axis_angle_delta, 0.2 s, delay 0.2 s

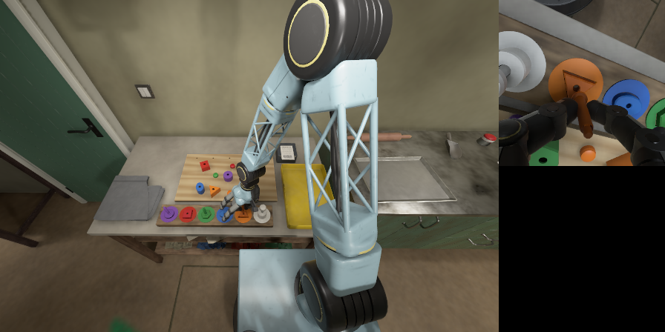R 413 231 110, -6 12 -99, -33 93 13, 5, tips 0 -15 175, 30 99 175, 0 13 178, -30 95 177. Base. Camera 17 204 924, 62 0 -78, 0 -100 0

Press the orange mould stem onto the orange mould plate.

position: -0.1 0.0 -0.4; rotation: -0.52 0.83 -0.17 0.2; gripper: 0.0; thumb: 0.0 2.0 -0.9; index: 0.0 0.0 0.0; middle: 0.0 -3.1 -1.7; ring: 0.0 0.0 0.0
base: 0.0 0.0 0.0
